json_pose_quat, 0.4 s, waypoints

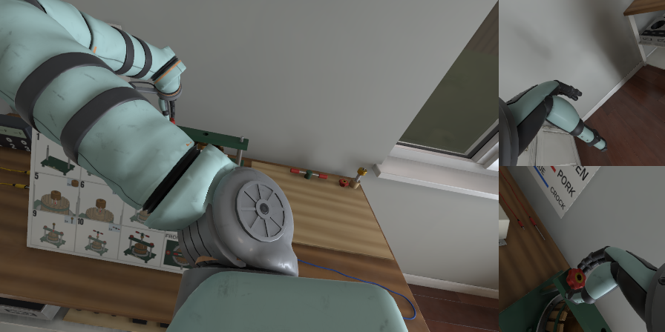R 330 -655 1011, -1 1 -100, 27 -96 -1, 43, tips 12 11 104, 18 67 106, 4 67 106. L 395 398 1072, 0 0 -100, -100 0 0, 81, tips 13 10 103, 18 -89 104, 3 -89 105. Base. Head -85 38. Camera 87 -85 1343, -4 -79 -62, -98 -9 17
{"right": {"position": [0.330, -0.655, 1.011], "rotation": [0.004, -0.991, -0.136, 0.004], "gripper": 0.043, "thumb": [0.012, 0.011, 0.104], "index": [0.018, 0.067, 0.106], "middle": [0.004, 0.067, 0.106]}, "left": {"position": [0.395, 0.398, 1.072], "rotation": [0.002, 0.707, -0.707, 0.000], "gripper": 0.081, "thumb": [0.013, 0.010, 0.103], "index": [0.018, -0.089, 0.104], "middle": [0.003, -0.089, 0.105]}, "base": [0.000, 0.000, 0.000], "head": [-1.483, 0.663]}

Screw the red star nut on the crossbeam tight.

{"right": {"position": [0.330, -0.656, 1.011], "rotation": [0.001, -0.847, -0.532, 0.002], "thumb": [0.012, 0.012, 0.104]}, "left": {"position": [0.396, 0.397, 1.072], "rotation": [0.001, 0.707, -0.707, 0.000]}, "head": [-1.482, 0.663]}
